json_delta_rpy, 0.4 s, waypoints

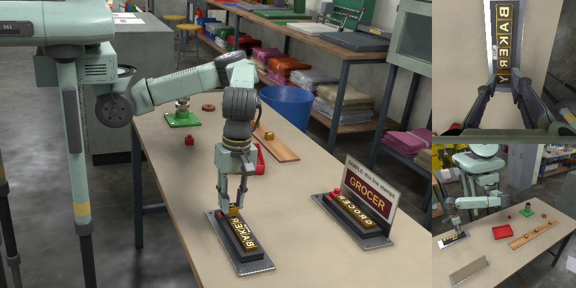R 434 -424 74, 0 0 -100, -100 1 0, 28. Base. Camera 88 -1181 612, 33 84 -42, 94 -34 5

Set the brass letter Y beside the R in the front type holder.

{"arm": {"position": {"x": 0.9, "y": 0.1, "z": -13.3}, "rotation": {"roll": 0.0, "pitch": 0.1, "yaw": 0.3}, "grip": 0.16}, "base": {"forward": -0.4, "left": 0.3, "turn_left": 0.0}}
